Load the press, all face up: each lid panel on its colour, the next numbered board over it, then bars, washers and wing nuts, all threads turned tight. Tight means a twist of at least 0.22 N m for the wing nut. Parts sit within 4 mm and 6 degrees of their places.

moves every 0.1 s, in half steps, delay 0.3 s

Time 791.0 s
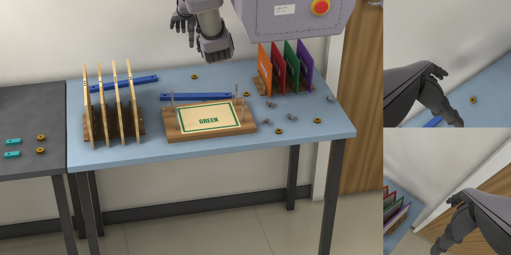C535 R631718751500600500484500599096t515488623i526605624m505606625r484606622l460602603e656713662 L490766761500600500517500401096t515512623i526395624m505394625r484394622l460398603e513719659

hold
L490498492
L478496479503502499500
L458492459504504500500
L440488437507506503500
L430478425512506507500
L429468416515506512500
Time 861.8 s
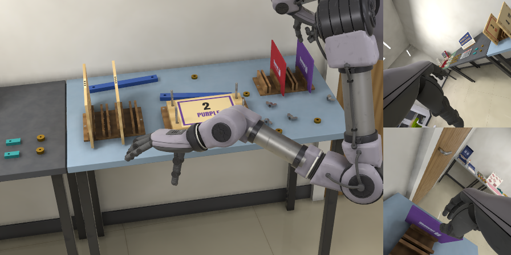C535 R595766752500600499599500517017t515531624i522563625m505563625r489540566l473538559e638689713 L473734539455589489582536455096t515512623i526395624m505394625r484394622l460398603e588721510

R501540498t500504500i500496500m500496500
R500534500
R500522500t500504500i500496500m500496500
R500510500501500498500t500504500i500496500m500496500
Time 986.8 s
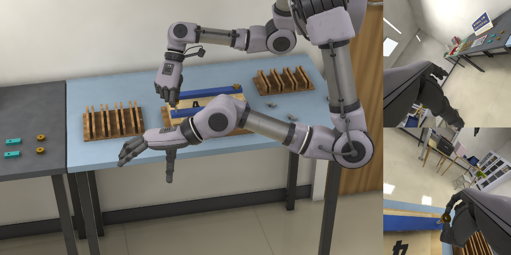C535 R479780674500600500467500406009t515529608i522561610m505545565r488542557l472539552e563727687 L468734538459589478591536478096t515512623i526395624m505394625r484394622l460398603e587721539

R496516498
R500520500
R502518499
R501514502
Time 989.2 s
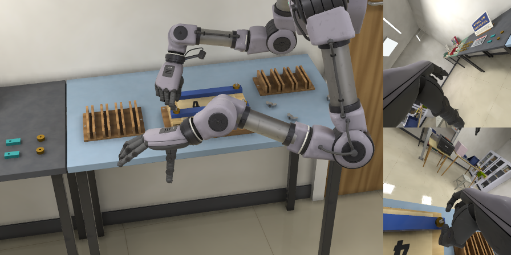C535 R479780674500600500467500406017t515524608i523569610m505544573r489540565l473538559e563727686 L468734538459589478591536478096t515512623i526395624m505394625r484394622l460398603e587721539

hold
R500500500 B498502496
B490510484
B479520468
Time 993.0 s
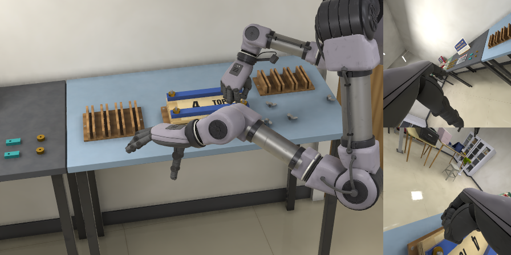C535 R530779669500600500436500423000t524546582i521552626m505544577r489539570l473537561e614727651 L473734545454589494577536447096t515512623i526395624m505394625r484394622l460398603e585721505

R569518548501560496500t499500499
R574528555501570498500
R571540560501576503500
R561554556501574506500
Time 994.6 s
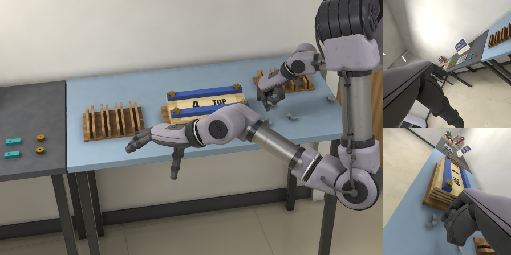C535 R557798691499600500401499517000t521544580i520547625m505543574r489540566l473537559e647721651 L473734545454589494577536447096t515512623i526395624m505394625r484394622l460398603e585721505

R500514500
R501508506501502498500
R505506511
R509508516
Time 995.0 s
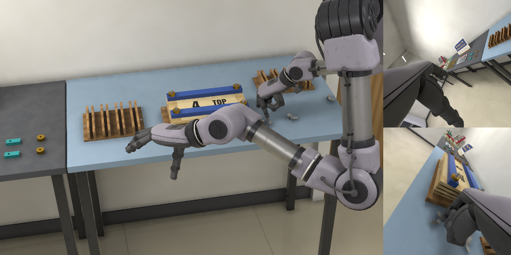C535 R556804690499600500401499516000t521544580i520547625m505543574r489540566l473537559e644723650 L473734545454589493577536447096t515512623i526395624m505394625r484394622l460398603e585721505

R510508517
R510510517i500499500
R506504516
R503484514
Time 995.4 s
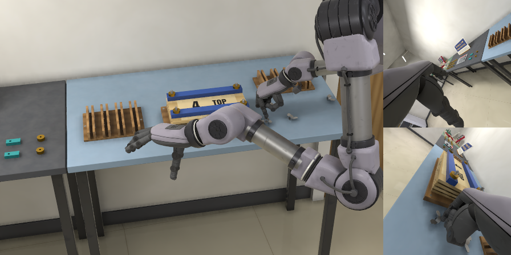C535 R556804692500600500402499517000t521544580i520548625m505543574r489540566l473537559e643722651 L472734545454589494577536447096t515512623i526395624m505394625r484394622l460398603e585721505

R501466506
R501460503
R501464503
R500478500
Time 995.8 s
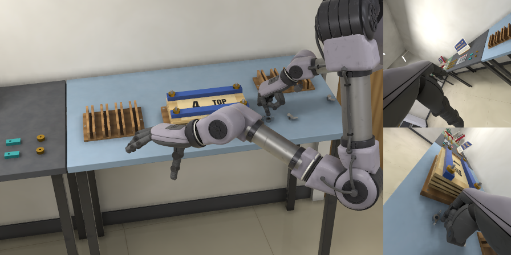C535 R558804696500600500402500517000t521544580i520546624m505543574r489540566l473537559e644722654 L473734545454589494577536447096t515512623i526395624m505394625r484394622l460398603e585721505

hold
hold
R500500500
R501500503
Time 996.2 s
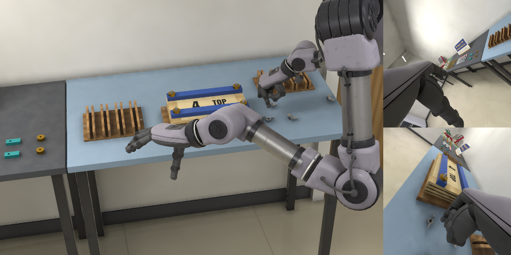C535 R558797696500600501402500517000t521544580i520546624m505543574r489540566l473537559e648720656 L473734545454589494577536447096t515512623i526395624m505394625r484394622l460398603e585721505

R503498517500508500500
R507498533500520500500
R513498552500532500500
R517498564500538500500
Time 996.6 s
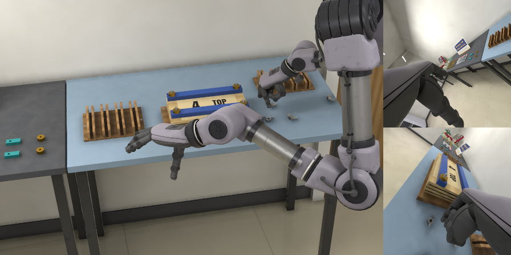C535 R558797696500600500402500518000t521544580i520546624m505543574r489540566l473537559e648720656 L473734545454589493577536447096t515512623i526395624m505394625r484394622l460398603e585721505

R514498558500534500500
R509500540500526500500
R504500519
R501500506503504499500
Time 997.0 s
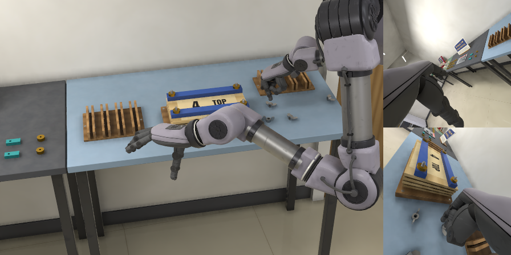C535 R561797708500600500409500541000t521544580i520546624m505543574r489540566l473537559e648719660 L473734545454589494577536447096t515512623i526395624m505394625r484394622l460398603e585721505

hold
hold
R498514499
R496526499
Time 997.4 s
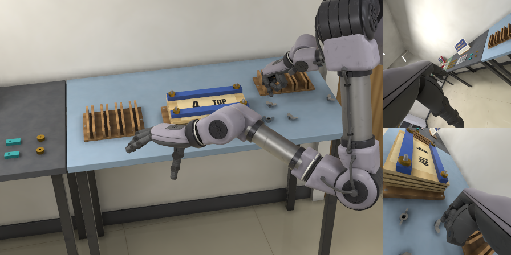C535 R562797712500600500413500549000t521544580i520546624m505543574r489540566l473537559e648719662 L473734545454589494577536447096t515512623i526395624m505394625r484394622l460398603e585721505

R496532499
R497532501
R497520501
R498510499
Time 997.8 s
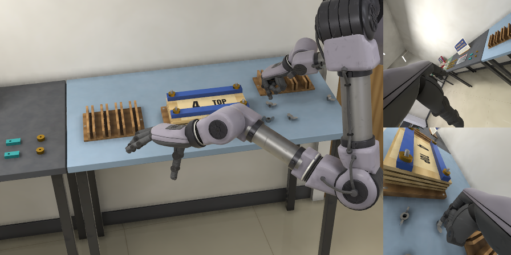C535 R562799712500600500413500549000t521544580i520546624m505543574r489540566l473537559e646720660 L473734545454589493577536447096t515512623i526395624m505394625r484394622l460398603e585721505

R497506493
R496504488
R496506485
R495508482i500502501
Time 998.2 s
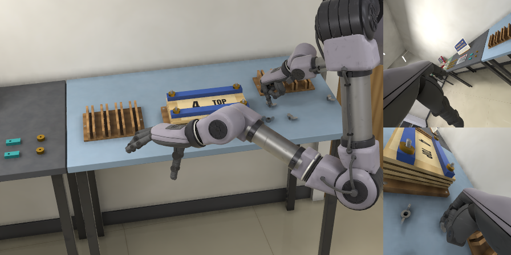C535 R561804712500600501413500549000t521544580i520546624m505543574r489540566l473537559e643721659 L473734545454589494577536447096t515512623i526395624m505394625r484394622l460398603e585721505

R495508482
R493500486
R495484489
R499468494i500499500
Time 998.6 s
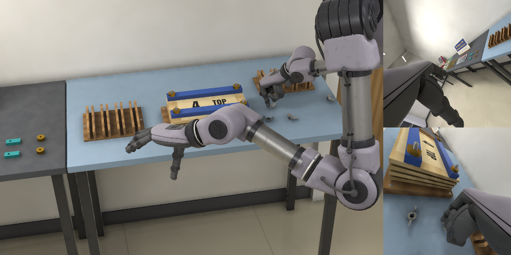C535 R560805709500600500413500549000t521544580i520546624m505543574r489540566l473537559e642722657 L473734545454589493577536447096t515512623i526395624m505394625r484394622l460398603e585721505

R499462497
R498464499
R500478500
hold
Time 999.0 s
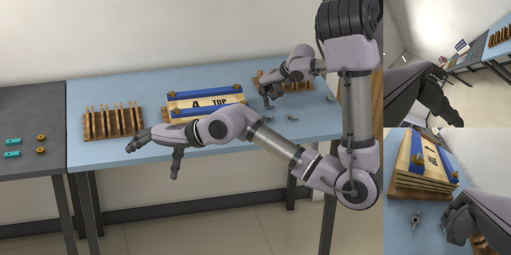C535 R559801706500600501413500549000t521544580i520547625m505543574r489540566l473537559e643722655 L473734545454589494577536447096t515512623i526395624m505394625r484394622l460398603e585721505

R500500500
hold
R501500498
R516500487500508500500
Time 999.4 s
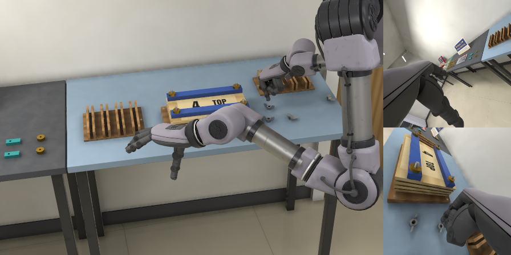C535 R559797706500600501413500549000t521544580i520546624m505543574r489540566l473537559e646721656 L473734545454589493577536447096t515512623i526395624m505394625r484394622l460398603e585721505

R536500471500520500500
R562500450500534500500
R576498440500542500500
R568500445500536500500
R544500462500524500500
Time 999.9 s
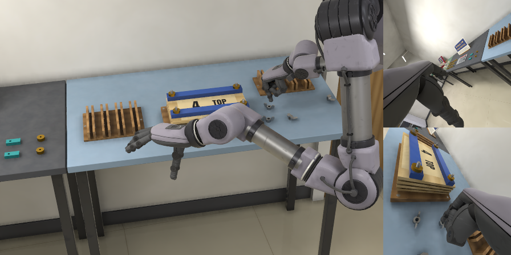C535 R561797705500600500415500553000t521544580i520546624m505543574r489540566l473537559e649720652 L473734545454589494577536447096t515512623i526395624m505394625r484394622l460398603e585721505

R521498483500514500500
hold
hold
hold
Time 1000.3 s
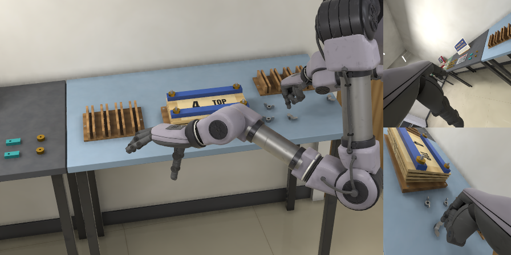C535 R576797692501600500433500575000t521544580i520546624m505543574r489540566l473537559e658716638 L473734545454589493577536447096t515512623i526395624m505394625r484394622l460398603e585721505

R499514502
R498526503
R496530502
R496530502
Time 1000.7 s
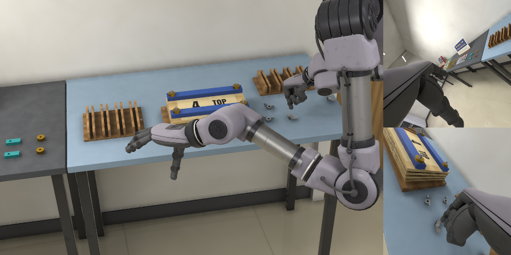C535 R577797692501600500435500576000t521544580i520546624m505543574r489540566l473537559e658716637 L473734545454589493577536447096t515512623i526395624m505394625r484394622l460398603e585721505

R499524502
R500514500
R496506495
R491504492
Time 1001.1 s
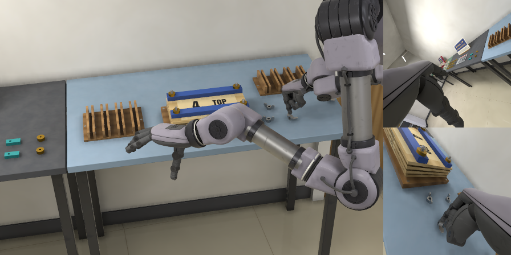C535 R577803692501600500435500576000t521544580i520546624m505543574r489540566l473537559e655718638 L473734545454589493577536447096t515512623i526395624m505394625r484394622l460398603e585721505

R489506488i500502501
R490508486
R490508486500500500500
R489502488
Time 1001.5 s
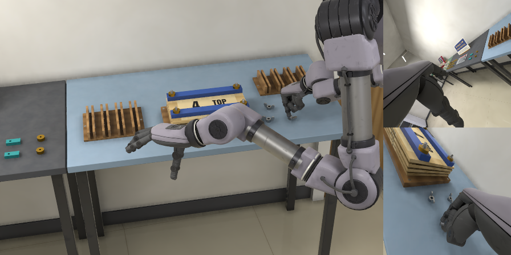C535 R576804692500600500435500576000t521544580i520546624m505543574r489540566l473537559e653719637 L473734545454589494577536447096t515512623i526395624m505394625r484394622l460398603e585721505

R491486492
R495468497
R498460499
R498464499
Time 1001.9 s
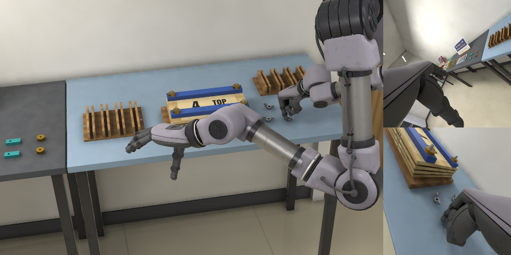C535 R573806689500600500435500576000t521544580i520548625m505543574r489540566l473537559e651720634 L473734545454589493577536447096t515512623i526395624m505394625r484394622l460398603e585721505

R498478499
hold
hold
R500500500
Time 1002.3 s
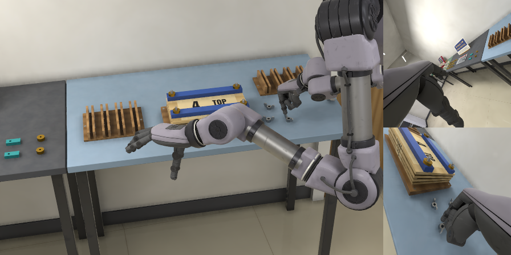C535 R572798688500600500435500576000t521544580i520548625m505543574r489540566l473537559e653718633 L473734545454589494577536447096t515512623i526395624m505394625r484394622l460398603e585721505

R502498501
R512496511500504500500
R529494522500510500500
R551494539500518500500
R568496553500524500500
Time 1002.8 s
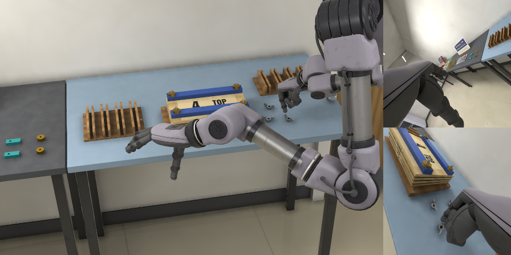C535 R572797688500600500435500576000t521544580i520548625m505543574r489540566l473537559e654718633 L473734545454589493577536447096t515512623i526395624m505394625r484394622l460398603e585721505

R580498563500528500500
R584502566500530500500
R583504563500530500500
R583504563500530500500
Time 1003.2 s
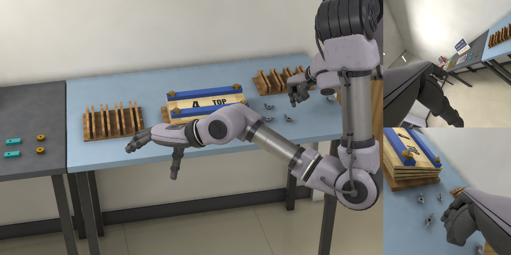C535 R582796696500600500445500583000t521544580i520548625m505543574r489540566l473537559e661714640 L473734545454589494577536447096t515512623i526395624m505394625r484394622l460398603e585721505

R580502561500528500500
R574502555500526500500
R557502541501520498500
R540500527503514499500
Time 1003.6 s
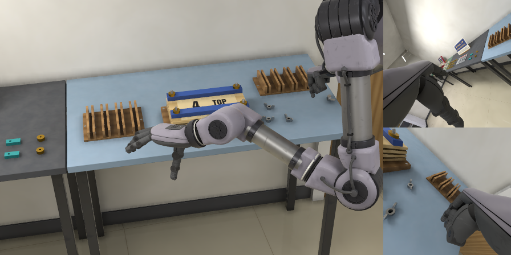C535 R601797710500600499465501594000t521544580i520548625m505543574r489540566l473537559e671706655 L473734545454589494577536447096t515512623i526395624m505394625r484394622l460398603e585721505

R518500512
R505500503500502500500
hold
hold
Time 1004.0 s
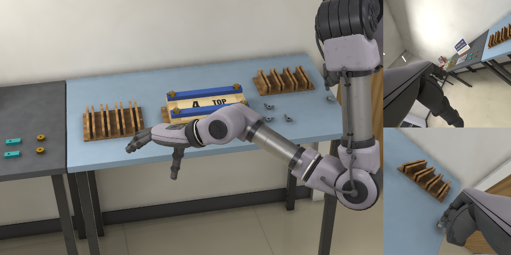C535 R614797720500600500480500598000t521544580i520548625m505543574r489540566l473537559e675699663 L473734545454589494577536447096t515512623i526395624m505394625r484394622l460398603e585721505

R498514499
R498528499
R497532498
R498528499
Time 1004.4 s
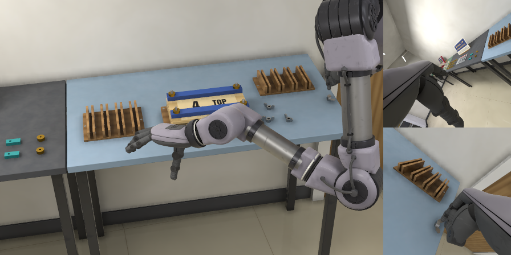C535 R615797720500600500481500598000t521544580i520548625m505543574r489540566l473537559e676699664 L473734545454589494577536447096t515512623i526395624m505394625r484394622l460398603e585721505

R499520502
R497512501
R494504498
R490504493
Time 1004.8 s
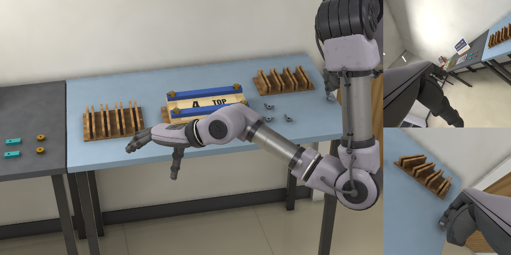C535 R614803720500600500481500598000t521544580i520548625m505543574r489540566l473537559e672703661 L473734545454589493577536447096t515512623i526395624m505394625r484394622l460398603e585721505

R486508493
R484510492
R486508493
R486500496
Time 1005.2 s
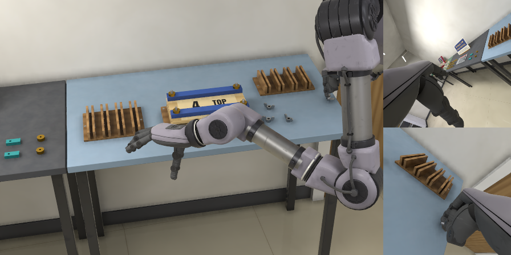C535 R613804720499600500481500598000t521544580i520547625m505543574r489540566l473537559e670705660 L473734545454589494577536447096t515512623i526395624m505394625r484394622l460398603e585721505

R489482498
R492466497
R498462499
R500466500
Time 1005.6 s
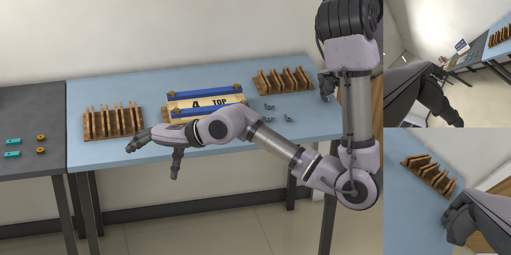C535 R610806719500600500481500598000t521544580i520547625m505543574r489540566l473537559e668708658 L473734545454589493577536447096t515512623i526395624m505394625r484394622l460398603e585721505

R498480499
hold
hold
R500500500
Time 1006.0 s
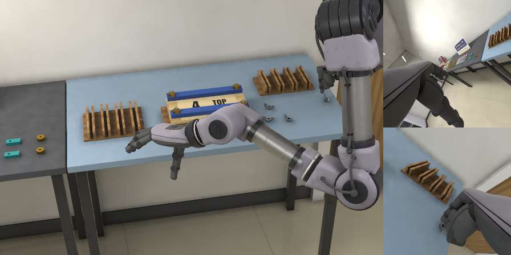C535 R609799718500600500481500598000t521544580i520548625m505543574r489540566l473537559e672704660 L473734545454589494577536447096t515512623i526395624m505394625r484394622l460398603e585721505

hold
Rt500500508i501508502
Rt498493528i502527505
Rt496469542i504545502
Rt495451535i504544499
Rt496451516i503532495
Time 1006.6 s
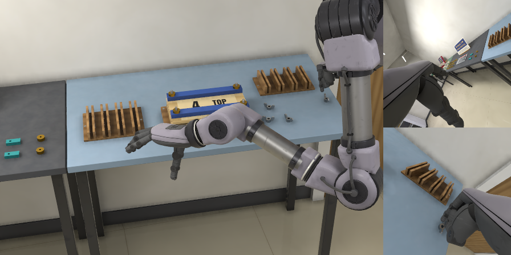C535 R608797718500600500481500598000t521545582i521549625m505543574r489540566l473537559e672703660 L473734545454589493577536447096t515512623i526395624m505394625r484394622l460398603e585721505

Rt499471502i502518496
Rt500487497
hold
hold
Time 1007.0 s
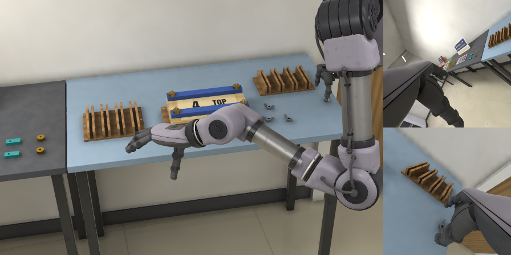C535 R608797718500600500481500598044t516509625i525592628m505543574r489540566l473537559e672703660 L473734545454589493577536447096t515512623i526395624m505394625r484394622l460398603e585721505

Rt500499500
R504498498500506500500t500509502i500497501
R510496492500518500500t500512502i500494501
R516498487499534502500t500514501i499491501
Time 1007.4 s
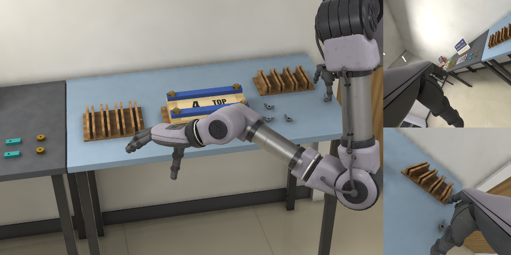C535 R608797718500600500481500598071t515488623i526605625m505543574r489540566l473537559e672703660 L473734545454589494577536447096t515512623i526395624m505394625r484394622l460398603e585721505

R520498485497554501500t500511500i499490500
R519500489497570501500t500510500i499490500
R513504499497578501500t500510500i499490500
R507508507497580501500t500511500i499490500
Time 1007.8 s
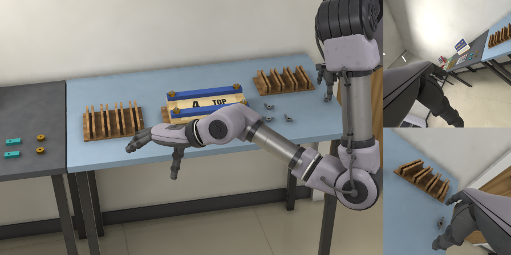C535 R610797717499600500495500600056t515499625i525598626m505543574r489540566l473537559e672704658 L473734545454589493577536447096t515512623i526395624m505394625r484394622l460398603e585721505

R502508511498580499500t500511500i499490500
R498506511498582499500t500510500i499490500
R496506509499582497500t500508500i499489500
R494504508499580494500t500502500i500496500
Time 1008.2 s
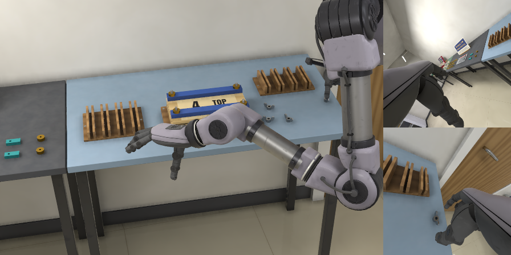C535 R614798716497600498549503587037t515512625i524585626m505543574r489540566l473537559e665710656 L473734545454589493577536447096t515512623i526395624m505394625r484394622l460398603e585721505

R494504506499576494500t500501499i500494499m500500499r500500499l500500499
R494502506501570496500t500499500i500498500m500500501r500499500l500501500
R494500506499554497500t500503500i500496500m500500501
R495500504499532497500i500497500m500500499r500500501
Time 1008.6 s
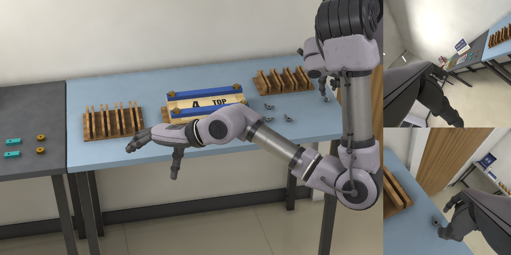C535 R613799718497600500587503550022t515521625i523574626m505543574r489540566l473537559e652717662 L473734545454589493577536447096t515512623i526395624m505394625r484394622l460398603e585721505

R499500502499514497500t499500500i500499500m500500499
Rt500501500i500499500l500499500
Rt500501500m500500501
hold
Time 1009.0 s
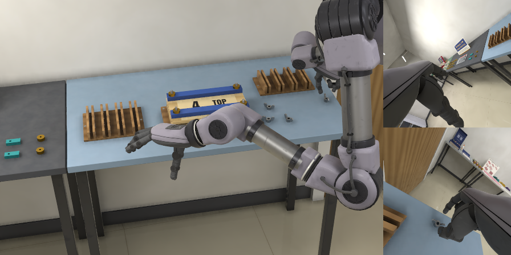C535 R612799719500600501600500504018t515523625i522570626m505543575r489540566l473538559e643718669 L473734545454589494577536447096t515512623i526395624m505394625r484394622l460398603e585721505

R500502500
R500510500
R498520499
R498528499
R498530499
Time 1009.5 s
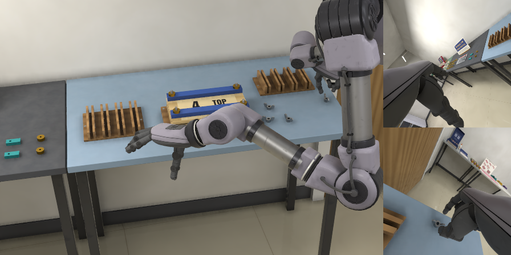C535 R612799719500600500600500503017t515524625i522569626m505543574r489540567l473537559e643718669 L473734545454589494577536447096t515512623i526395624m505394625r484394622l460398603e585721505

R501526498
R500518500t500503500i500497500
R500510500t500505500i500494500
R500504500t500505500
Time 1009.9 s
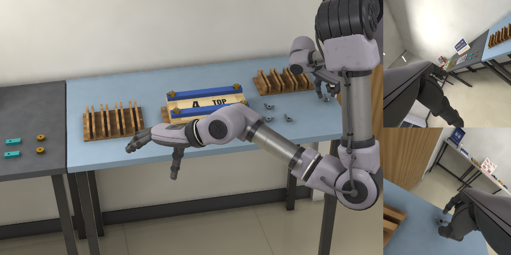C535 R612804719500600500600500503017t515524625i522569626m505543574r489540567l473537559e639720668 L473734545454589493577536447096t515512623i526395624m505394625r484394622l460398603e585721505

Rt500505500i500494500
Rt500505500i500494500
Rt500504500i500494500
Ri500498500
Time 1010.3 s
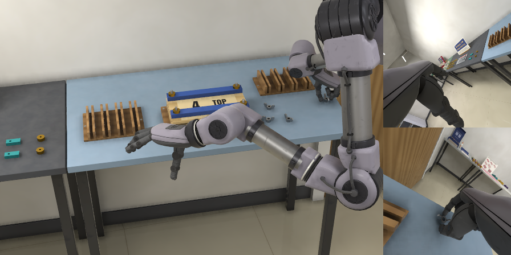C535 R612807718500600500600500503010t515528625i522564626m505543575r489540567l473537559e637721667 L473734545454589493577536447096t515512623i526395624m505394625r484394622l460398603e585721505

Rt500504499i499495498m500500499r500500499
Rt501508498i500492497m500500497r500500497l500500498
R500496500
R500486500t501509497i499491497m500500497r500500497l500500497
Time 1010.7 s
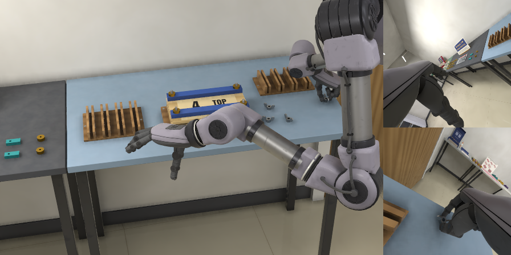C535 R612807719500600500600500503005t515531625i522560626m505543575r489540567l473537559e637721667 L473734545454589494577536447096t515512623i526395624m505394625r484394622l460398603e585721505

R500474500m500500497r500500497
R500470500t502508498m500500497r500500497l500500498
R500472500t502505499i499494498m500500497r500500497l500500498
R500480500m500500497r500501498l500501498
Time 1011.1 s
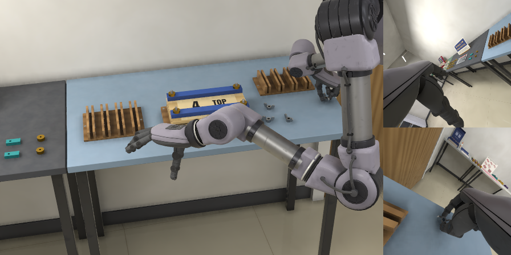C535 R612806718500600500600500503004t514532625i521559626m505544571r489540564l473537557e638721667 L473734545454589493577536447096t515512623i526395624m505394625r484394622l460398603e585721505

R500490500
Rt502506499m500501500r500501500l500501500
Rm500500501
hold
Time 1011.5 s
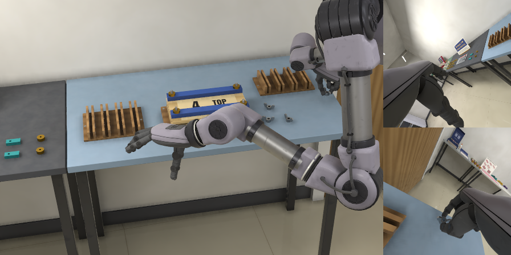C535 R612801718500600500600500503004t514532624i521559626m505544568r489540560l473537555e642719668 L473734545454589494577536447096t515512623i526395624m505394625r484394622l460398603e585721505

R500494500
R500482500
R502470501
R502466501
